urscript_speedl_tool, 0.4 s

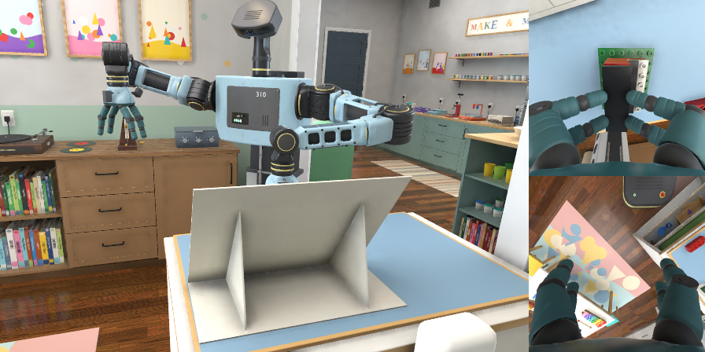R -419 187 1089, 0 100 0, 91 0 -41, 112, tips 19 -66 131, 19 66 131, -19 66 131, -19 -66 131. L 53 383 908, 0 100 0, -100 0 -5, 20, tips 19 18 108, 19 -18 108, -19 -18 108, -19 18 108. Base. Camera 460, 1 27 96, 100 -3 0

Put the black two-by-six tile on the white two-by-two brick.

speedl(in_tool([0.000, 0.000, 0.000, 0.00, 0.00, 0.00]), a=5) # right
rq_move(0) # right
set_thumb([0.000, 0.000, 0.000]) # right
set_index([0.000, 0.000, 0.000]) # right
set_middle([0.000, 0.000, 0.000]) # right
set_ring([0.000, 0.000, 0.000]) # right
speedl(in_tool([0.000, -0.001, 0.007, 0.00, 0.00, 0.00]), a=5) # left
rq_move(243) # left
set_thumb([0.000, 0.000, 0.000]) # left
set_index([0.000, 0.000, 0.000]) # left
set_middle([0.000, 0.000, 0.000]) # left
set_ring([0.000, 0.000, 0.000]) # left
set_base([0.000, 0.000, 0.000])
